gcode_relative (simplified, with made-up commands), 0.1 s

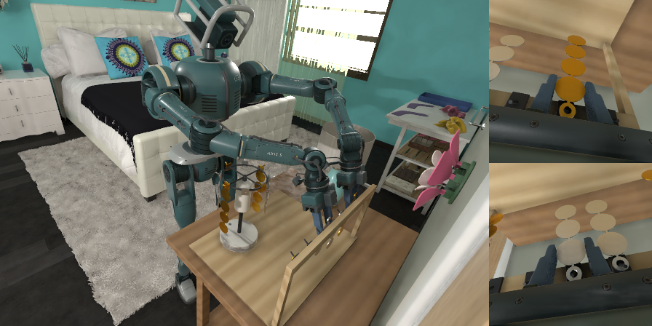R 666 -3 219, 43 5 -90, -11 99 0, 41. L 648 177 217, 34 3 -94, -10 99 0, 41. Base. Camera 923 -577 750, -64 58 -51, 63 77 9

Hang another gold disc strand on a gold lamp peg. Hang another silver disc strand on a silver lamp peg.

T1 G91 G1 X-5.6 Y-0.6 Z2.9 A0.0 B0.0 C0.0 S35.0
T2 G91 G1 X-5.8 Y-0.8 Z3.4 A0.0 B0.0 C0.0 S35.0
